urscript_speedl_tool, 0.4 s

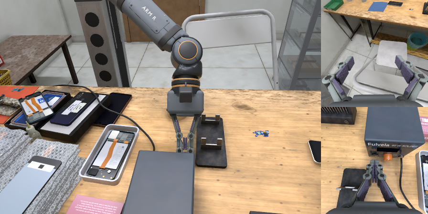R 26 408 347, -7 74 -67, -99 0 10, 0. L 390 239 1056, 29 63 -72, -95 11 -29, 106. Camera 445, -4 61 79, 100 7 0

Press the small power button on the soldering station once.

speedl(in_tool([0.014, -0.001, 0.016, 0.00, 0.00, 0.00]), a=5) # right
rq_move(254) # right
speedl(in_tool([0.000, 0.000, 0.000, 0.00, 0.00, 0.00]), a=5) # left
rq_move(0) # left
